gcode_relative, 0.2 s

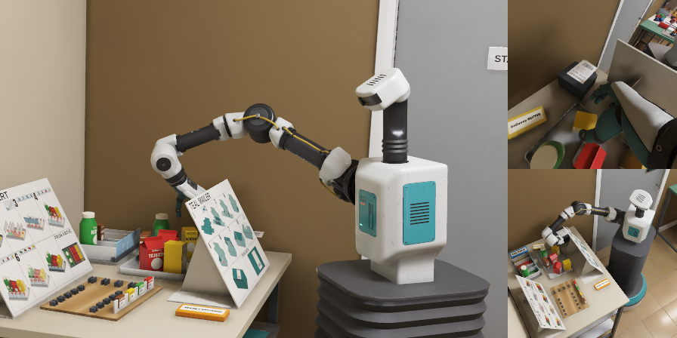R 391 -547 1009, -2 -37 -93, -96 26 -8, 65, tips 15 7 124, 23 86 126, 6 86 125, -10 40 66, -22 39 60. Base. Camera 981 1496 1470, -36 -92 -14, -93 35 5

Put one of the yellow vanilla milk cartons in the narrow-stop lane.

G91 G1 X2.7 Y-1.9 Z-6.7 A-0.9 B3.1 C6.4 S64.9
